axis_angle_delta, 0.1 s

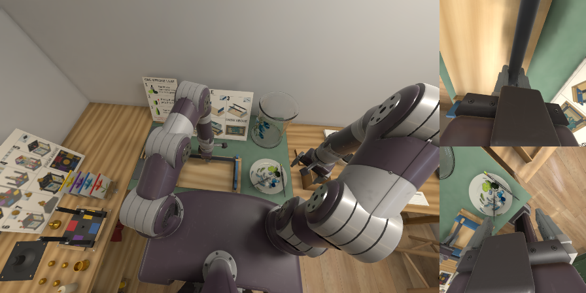R 289 -320 252, 0 0 -100, -64 -77 0, 94. L 406 109 54, -1 0 -100, 100 -1 -1, 21. Base. Head 6 60. Camera 8 6 898, 49 5 -87, 10 -100 0

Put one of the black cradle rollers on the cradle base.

right position: 0.0 0.0 0.0; rotation: -1.00 0.01 -0.05 0.1
left position: 0.0 0.0 -0.1; rotation: -0.04 0.98 -0.20 0.1; gripper: 3.6
base: 0.0 0.0 0.0
head: 0.0 -0.1
